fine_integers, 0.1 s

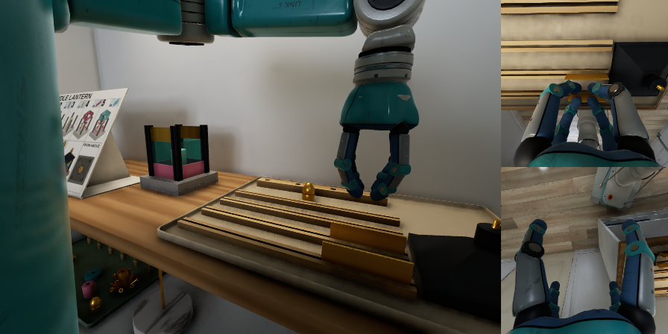R 354 -247 1050, 0 0 -100, 50 86 0, 126, tips 0 -73 123, 72 0 123, 0 72 123, -72 0 123. L 431 196 897, -1 0 -100, 92 -39 -1, 18, tips 0 16 123, 15 0 123, 0 -15 123, -15 0 123. Base. Head 51 12. Camera 137 72 985, 61 76 -21, 78 -63 0
35428,-24689,105019,8214,30312,10,12610,0,-7256,12322,7238,0,12328,0,7238,12328,-7237,0,12328,43059,19552,89739,-26138,-17314,60,1792,0,1588,12267,1518,0,12296,0,-1544,12339,-1529,0,12317,0,0,0,8953,2126

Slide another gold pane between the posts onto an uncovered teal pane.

35404,-24639,105045,8212,30314,6,12610,0,-7253,12323,7235,0,12329,0,7235,12329,-7235,0,12329,43114,19190,88798,-26173,-17335,51,1778,0,1596,12267,1530,0,12294,0,-1556,12337,-1540,0,12314,2,0,-2,8950,2126
